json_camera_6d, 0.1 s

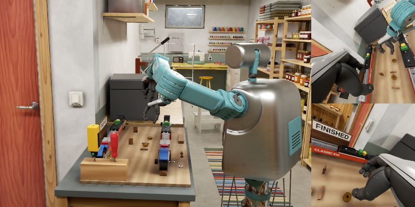R -31 93 1865, -24 97 7, -82 -24 52, 44, tips 15 18 124, 24 76 126, 6 77 125. L -36 -29 1607, -7 95 30, 51 29 -81, 22, tips 15 -21 124, 16 -73 126, 6 -43 74. Base. Camera 1495, 1 -98 -21
{"right": {"position": [-0.031, 0.093, 1.865], "rotation": [-0.515, -0.068, -0.854, -0.823, -0.240, 0.515], "gripper": 0.044, "thumb": [0.015, 0.018, 0.124], "index": [0.024, 0.076, 0.126], "middle": [0.006, 0.077, 0.125]}, "left": {"position": [-0.036, -0.029, 1.607], "rotation": [0.857, -0.091, 0.507, 0.510, 0.291, -0.809], "gripper": 0.022, "thumb": [0.015, -0.021, 0.124], "index": [0.016, -0.073, 0.126], "middle": [0.006, -0.043, 0.074]}, "base": [0.000, 0.000, 0.000]}

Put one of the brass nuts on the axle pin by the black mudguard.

{"right": {"position": [-0.032, 0.120, 1.871], "rotation": [-0.463, 0.073, -0.883, -0.879, -0.167, 0.447], "gripper": 0.044, "thumb": [0.015, 0.018, 0.124], "index": [0.024, 0.077, 0.125], "middle": [0.006, 0.077, 0.125]}, "left": {"position": [-0.043, -0.040, 1.568], "rotation": [0.829, -0.101, 0.550, 0.551, 0.320, -0.771], "gripper": 0.022, "thumb": [0.015, -0.021, 0.124], "index": [0.016, -0.072, 0.126], "middle": [0.006, -0.043, 0.075]}, "base": [0.000, 0.000, 0.000]}
